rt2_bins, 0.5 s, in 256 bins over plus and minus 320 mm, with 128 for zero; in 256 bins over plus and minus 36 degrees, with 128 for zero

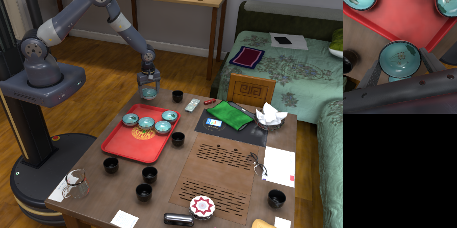R 464 264 98, 0 0 -100, -63 -77 0, 81. Base. Camera 1055 -883 930, -30 74 -60, 92 38 1

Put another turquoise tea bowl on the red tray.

0 116 103 119 127 129 121 80 128 128 128
